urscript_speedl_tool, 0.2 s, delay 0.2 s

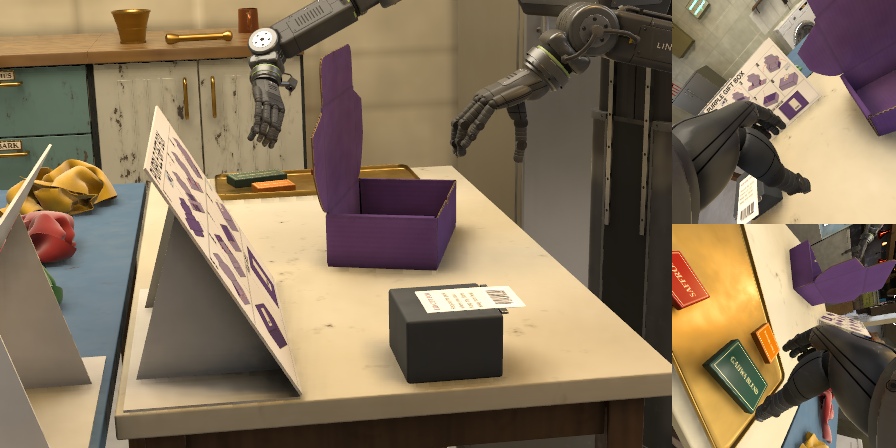R -161 405 2191, -39 90 -21, 47 0 -89, 76, tips 13 -5 105, 18 84 106, 3 83 105, -11 84 102, -23 84 88. L 195 296 1466, -17 99 -2, 98 17 10, 70, tips 12 2 104, 17 -81 105, 3 -81 106, -10 -81 102, -23 -81 89. Base. Camera 497, -1 26 97, 100 3 0

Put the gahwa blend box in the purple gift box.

speedl(in_tool([0.034, 0.004, 0.117, 0.07, 0.02, 0.19]), a=5) # right
rq_move(15) # right
set_thumb([0.000, 0.000, 0.000]) # right
set_index([0.000, 0.000, 0.000]) # right
set_middle([0.000, 0.000, 0.000]) # right
set_ring([0.000, 0.000, 0.000]) # right
set_little([0.000, 0.000, 0.000]) # right
speedl(in_tool([0.000, 0.000, 0.000, 0.00, 0.00, 0.00]), a=5) # left
rq_move(34) # left
set_thumb([0.000, 0.000, 0.000]) # left
set_index([0.000, 0.000, 0.000]) # left
set_middle([0.000, 0.000, 0.000]) # left
set_ring([0.000, 0.000, 0.000]) # left
set_little([0.000, 0.000, 0.000]) # left
set_base([0.000, 0.000, 0.00])
